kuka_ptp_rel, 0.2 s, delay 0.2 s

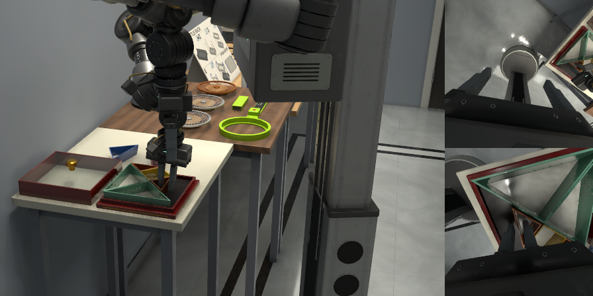R joints 61 30 -120 119 -62 -48 -74, 295 -223 41, 10 -3 -99, 93 -35 10, 18. L joints 104 -1 -112 141 -65 -7 -133, 291 78 284, 0 0 -100, 0 -100 0, 110. Torso joints 884. Camera 327 1362 821, -10 -91 -39, -99 10 2

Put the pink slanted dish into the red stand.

R: PTP_REL {A1 1.71, A2 -0.33, A3 -0.03, A4 2.69, A5 -2.97, A6 0.55, A7 4.07}
